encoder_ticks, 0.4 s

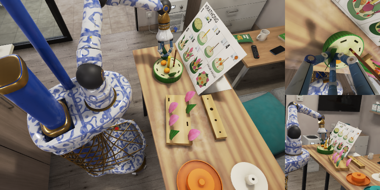R joints -64 58 -69 97 39 68 92, 496 95 77, -9 -30 -95, -25 -92 31, 6, tips 0 -14 148, 6 6 146, -9 6 146. Torso joints 570. Base. Camera 55 -512 795, 23 49 -84, 88 -48 -4
1319,2710,1265,3150,2491,2825,3096,6,0,-14,148,6,6,146,-9,6,146,570,0,0,2048

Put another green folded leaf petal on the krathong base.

1319,2710,1265,3150,2491,2825,3096,27,0,-23,147,18,12,146,-19,11,146,570,0,0,2048
